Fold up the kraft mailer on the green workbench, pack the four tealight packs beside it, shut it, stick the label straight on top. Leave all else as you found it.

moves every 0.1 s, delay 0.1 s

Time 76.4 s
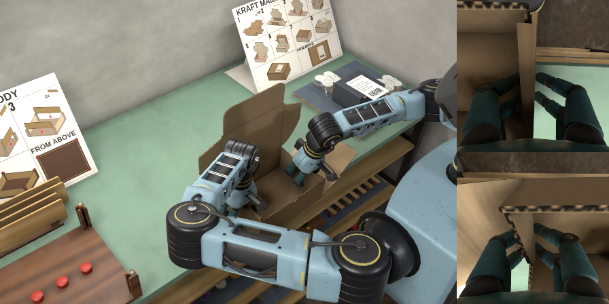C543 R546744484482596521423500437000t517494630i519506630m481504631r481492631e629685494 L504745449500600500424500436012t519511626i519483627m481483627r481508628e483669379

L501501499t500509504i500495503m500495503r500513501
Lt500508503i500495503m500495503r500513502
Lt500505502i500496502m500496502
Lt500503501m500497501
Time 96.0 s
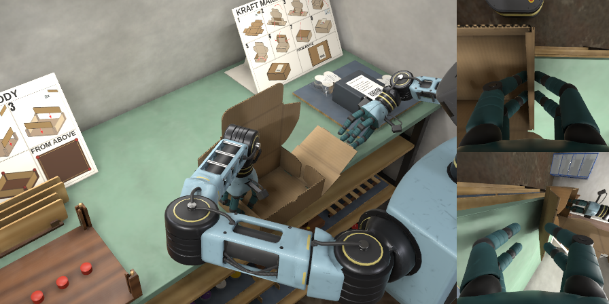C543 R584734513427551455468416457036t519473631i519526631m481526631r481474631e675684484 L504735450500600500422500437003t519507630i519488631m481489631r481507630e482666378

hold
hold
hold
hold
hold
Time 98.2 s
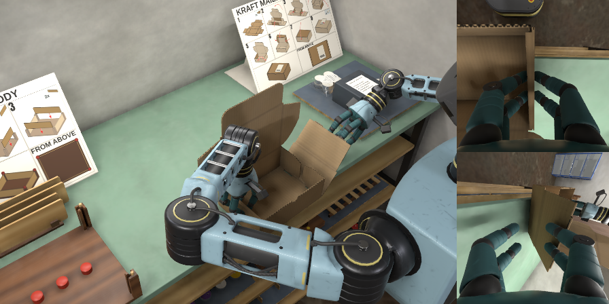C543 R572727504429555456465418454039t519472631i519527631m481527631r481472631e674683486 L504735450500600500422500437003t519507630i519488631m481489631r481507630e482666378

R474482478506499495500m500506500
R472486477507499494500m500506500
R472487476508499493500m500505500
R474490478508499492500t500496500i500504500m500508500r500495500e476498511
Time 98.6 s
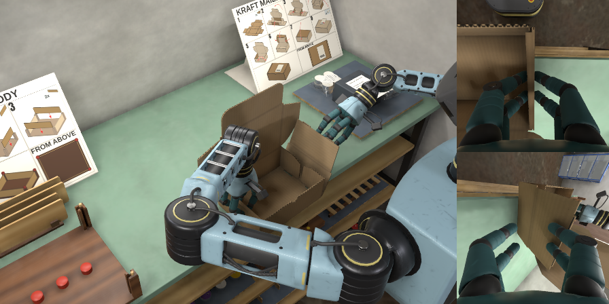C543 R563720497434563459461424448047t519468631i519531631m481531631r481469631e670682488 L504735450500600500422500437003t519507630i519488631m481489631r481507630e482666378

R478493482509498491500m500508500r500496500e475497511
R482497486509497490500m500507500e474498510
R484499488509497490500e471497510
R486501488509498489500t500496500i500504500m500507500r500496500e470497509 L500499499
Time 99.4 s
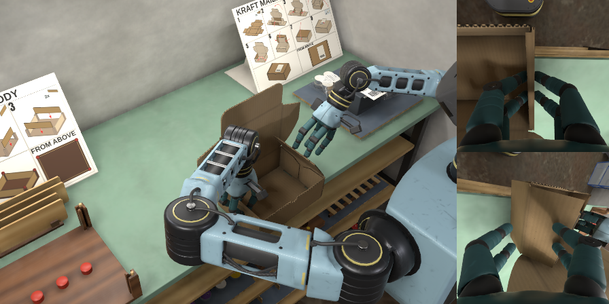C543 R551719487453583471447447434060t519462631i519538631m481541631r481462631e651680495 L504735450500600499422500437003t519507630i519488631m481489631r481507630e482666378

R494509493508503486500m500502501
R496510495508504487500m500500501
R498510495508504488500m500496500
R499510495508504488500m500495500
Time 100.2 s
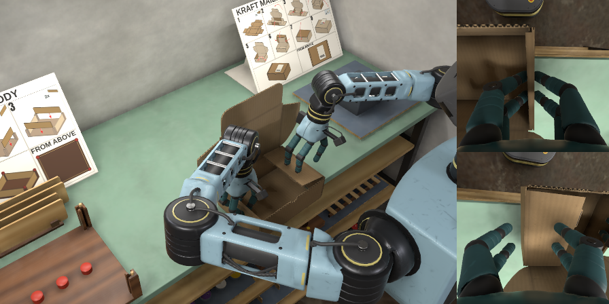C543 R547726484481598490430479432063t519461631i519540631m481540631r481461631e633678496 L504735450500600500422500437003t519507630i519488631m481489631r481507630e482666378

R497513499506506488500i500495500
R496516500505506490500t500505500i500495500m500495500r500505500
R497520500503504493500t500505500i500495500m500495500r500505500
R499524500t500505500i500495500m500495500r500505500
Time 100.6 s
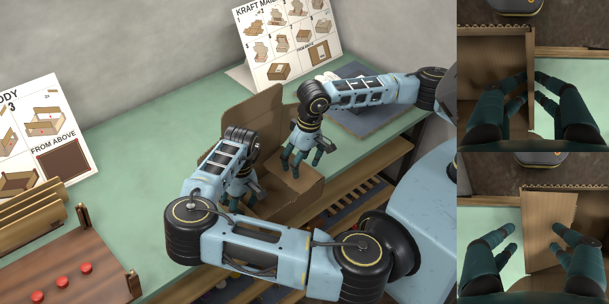C543 R546731483498600499423497436055t519466631i519537631m481536631r481465631e624678495 L504735450500600500422500437003t519507630i519488631m481489631r481507630e482666378

R501526500t500505500i500495500m500495500r500505500
R502525500t500505500i500501500m500501500r500505500
R503522500t500505500i500502500m500501500r500505500
R503516501t500505500i500502500r500505500
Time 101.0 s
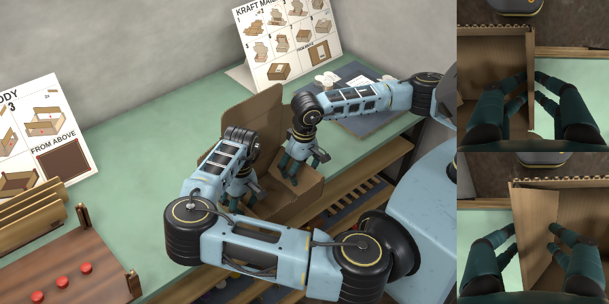C543 R546740483500600500422500437044t519472631i519532631m481532631r481471631e622681493 L504735450500600500422500437003t519507630i519488631m481489631r481507630e482666378

R504510502t500505500r500505500
R504505502t500505500r500505500
R504503502t500505500r500505500
R504502502t500505500r500505500
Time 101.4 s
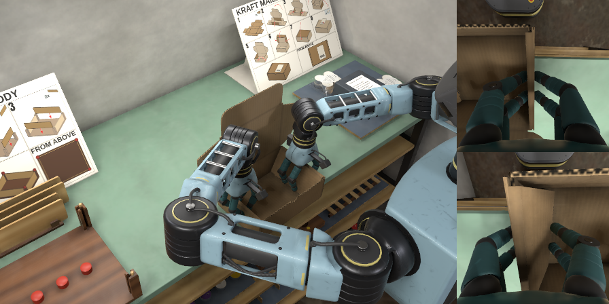C543 R547744484500600500422500437040t519478631i519534631m481534631r481476631e622683493 L504735450500600500422500437003t519507630i519488631m481489631r481507630e482666378

R504502503t500504500r500505500 Lt500474484i500542467r500461465
R504501502t500505500r500505500
R504501502t500505500r500505500
Rt500505500m500499500r500505500
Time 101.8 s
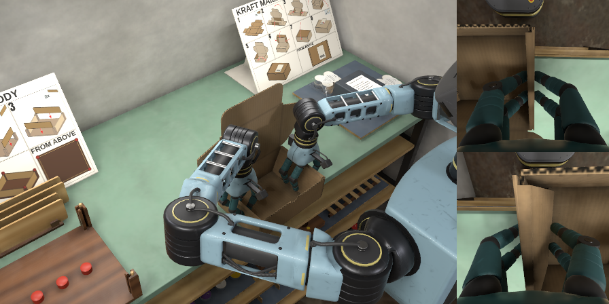C543 R548745485500600500422500437035t519484631i519534631m481534631r481482631e624683493 L504735450500600500422500437003t519507630i519488631m481489631r481507630e482666378

R503500501t500505500r500505500
Rt500499500m500499500r500505500
Rr500505500
Rt500498500m500499500r500505500
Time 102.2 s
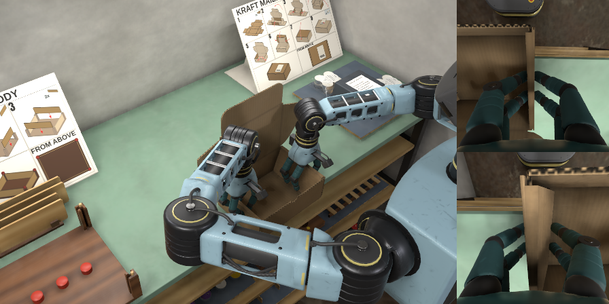C543 R548745485500600500422500437031t519488631i519535631m481535631r481487631e624683493 L504735450500600500422500437003t519507630i519488631m481489631r481507630e482666378

Rt500506498i500491499m500491499r500508497
Rt500518492i500472493m500472493r500524486
Rt500527484i500457482m500456482r500537472
Rt500526483i500456479m500455479r500539468
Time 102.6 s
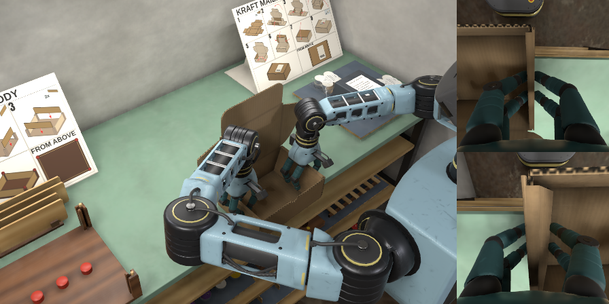C543 R548745486500600500422500437024t519490630i519531631m481531631r481491631e624683493 L504735450500600500422500437003t519507630i519488631m481489631r481507630e482666378

Rt500523485i500464482m500463482r500536470
Rt500521487i500472485m500471484r500534472
hold
hold
Rt500521487
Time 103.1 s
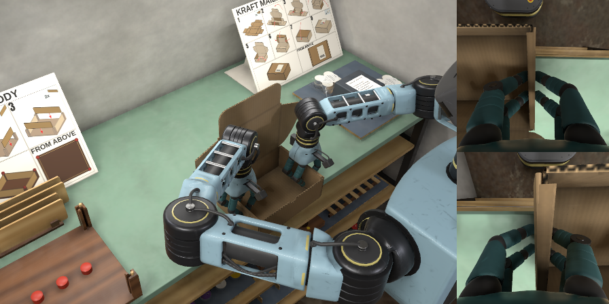C543 R549746486501600500422501437003t519498626i519517627m481517628r481498627e625683493 L504735449500600499422500437002t519507631i519489631m481489631r481508631e482665377

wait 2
Rt500518489i500474487m500474487r500529477
Rt500508496i500489496m500488496r500514492
Rt500499500i500501500m500501500r500499500
Rt500497500i500503500m500503500r500497500 Li500541469m500540469r500460464
Rt500497500i500504500m500504500r500497500
Rt500499499r500499499
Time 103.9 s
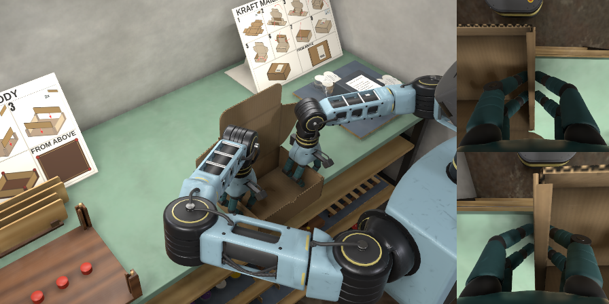C543 R549745486501600500422501437008t519494628i519519628m481519628r481495629e624683493 L504735449500600499422500437002t519507631i519489631m481489631r481508630e482665378

Ri500499500m500499500
Ri500495499m500495499r500502498
Ri500492499m500492499
Rt500503498m500493499r500503498
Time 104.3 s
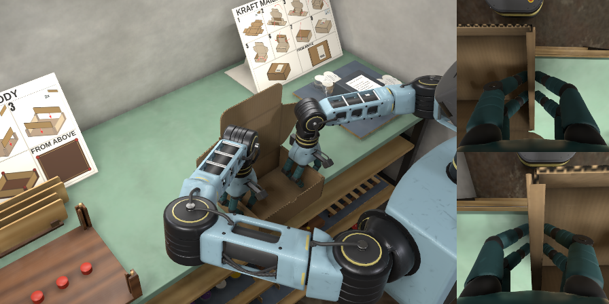C543 R549745486500600500422500437011t519492628i519519628m481520628r481492629e624683493 L504735450500600499422500437003t519507631i519489631m481489631r481508630e482665378

Rr500504498
Ri500497500m500497500
Rt500504498i500497500m500497500
Rr500505498
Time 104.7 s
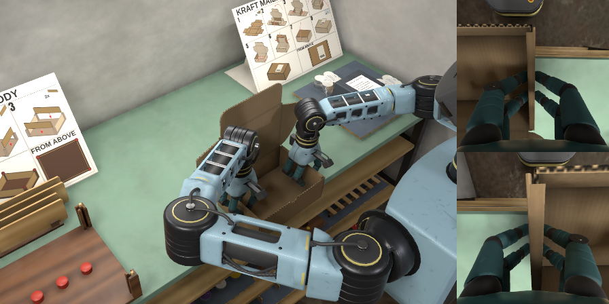C543 R549745486500600500422500437006t519492628i519514628m481515628r481492629e624683493 L504735450500600499422500437003t519507631i519489631m481489631r481508630e482665378

Ri500496499m500496499
hold
Rt500505499m500496499r500506498
R500499499t500505498r500506497
Ri500496498m500496498r500507497
Rt500506497i500495498m500495498
Rr500507497
hold
Rm500494498r500508497
Rt500506497
Rt500507497i500494498r500508496
hold
Rr500509496
Rm500493498
Rt500492500i500503500m500502500r500493499
Rt500486501i500507501m500507501r500487500
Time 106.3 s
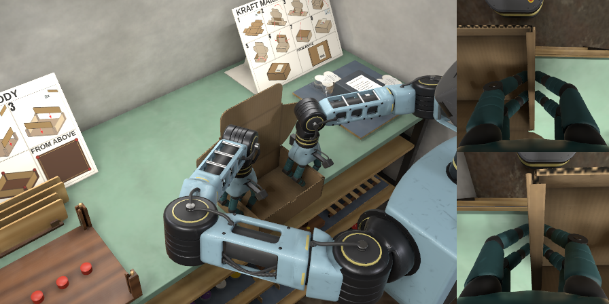C543 R549745486500600500422500437005t519493628i519514628m481514628r481493629e624683493 L504735450500600499422500437003t519507631i519489631m481489631r481508630e482665378

Rt500483502i500511502m500510501r500483500
Rt500487503i500510503m500510502r500485502
Ri500507502m500507502r500491502 Li500541468r500460463
Ri500504501
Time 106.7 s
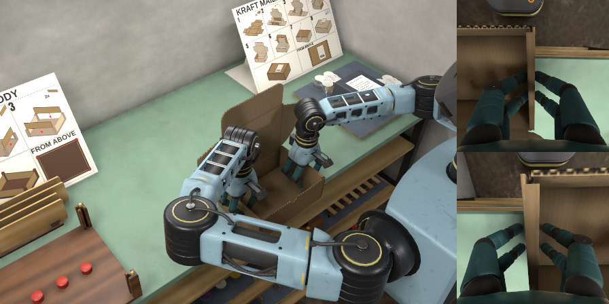C543 R548745486500600500422500437031t519476630i519523630m481522630r481478629e624683493 L504735450500600500422500437003t519507631i519488631m481489631r481508630e482666378

Rr500498501
Rm500502500
Rm500501500
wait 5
R502500500
hold
hold
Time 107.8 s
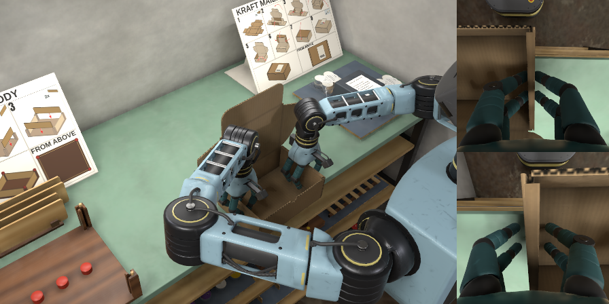C543 R548745486500600500422500437037t519473631i519526631m481527631r481473631e624683493 L504735450500600500422500437003t519507631i519488631m481489631r481508630e482666378

hold
R501480499
R501461499
R500447499
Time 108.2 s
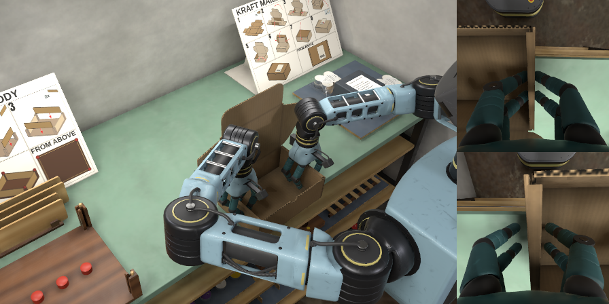C543 R549744486500600500422500437037t519473631i519526631m481527631r481473631e625682494 L504735450500600500422500437003t519507631i519488631m481489631r481508630e482666378

R501447500t500505500i500496500m500494500r500506500
R503462502m500490500r500510500
R506481504t500505500i500496500m500495500r500505500
R509494506t500505500i500496500m500495500r500505500
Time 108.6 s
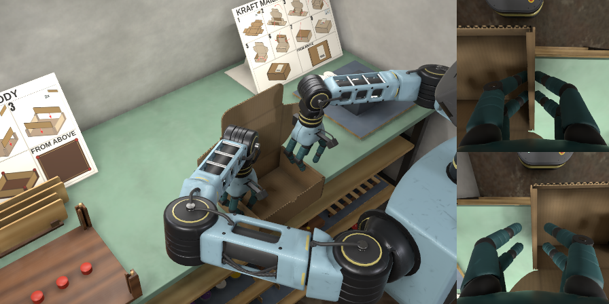C543 R549728486500600500422500437033t519476631i519525631m481524631r481476631e625676495 L504735450500600500422500437003t519507631i519488631m481489631r481508630e482666378

R509499506t500505500i500496500r500503500
R507502504i500496500
R504504501t500502499i500497499m500496499r500504499
Rt500508497i500487496m500486495r500513495
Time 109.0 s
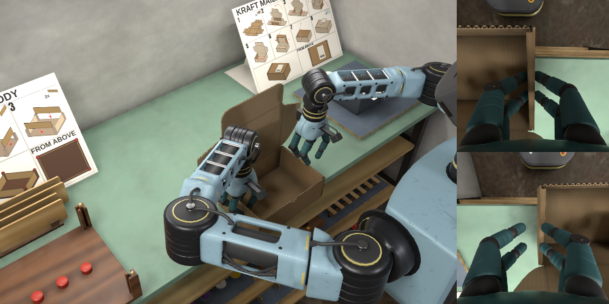C543 R552726488500600500422500437021t519482631i519520631m481518631r481482631e628675496 L504735450500600500422500437003t519507631i519488631m481489631r481508630e482666378

Rt500503499i500497499m500496499r500504499
R500500499t500506498i500491497m500492497r500509497
Rt500496502i500505503m500507503r500493503
hold
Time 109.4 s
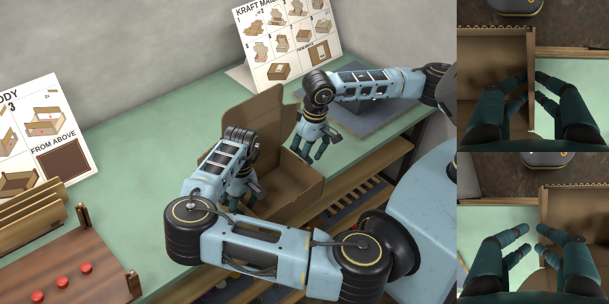C543 R552727488500600500422500437009t519487629i519512629m481510629r481490629e628675496 L504735450500600500422500437003t519507631i519488631m481489631r481508630e482666378

hold
R500499499i500502501
R499499498i500501500
Rm500501500
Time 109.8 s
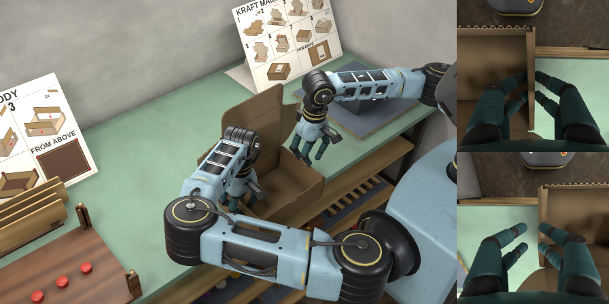C543 R552727488500600500422500437017t519484631i519517631m481516631r481483631e628675496 L504735450500600500422500437003t519507631i519488631m481489631r481508630e482666378

hold
hold
R500501499
R500503498
R500506498
